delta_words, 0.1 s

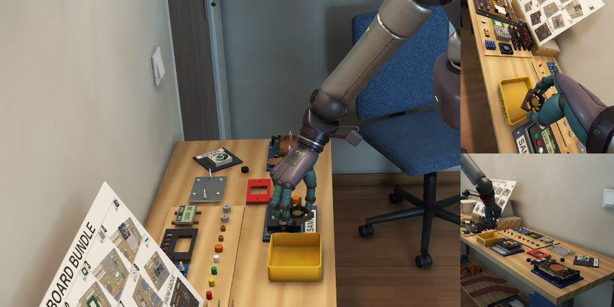R 75 823 1364, 0 100 0, -80 0 -60, 45, tips 15 17 124, 24 77 125, 6 77 125, -10 43 56, -22 42 51. Base. Camera 1756, -4 44 90, 100 8 0

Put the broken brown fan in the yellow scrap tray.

R left 1 down 27 near 29 ccw 2 close 15t501513498i499493499m500493499r500499500l501500500 B500500500
